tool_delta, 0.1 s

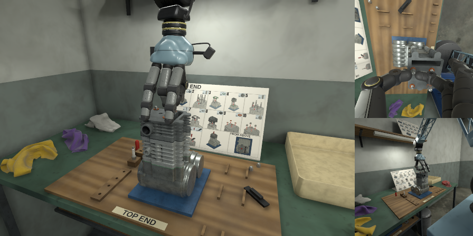R -12 157 520, -2 100 -6, -37 -7 -93, 6, tips 0 -17 158, 30 95 177, 0 12 160, -30 96 176. Base. Camera 442, 0 35 94, 100 1 0

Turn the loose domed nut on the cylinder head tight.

R498500501500500508499i500500500m500501500r500500500 B500500500
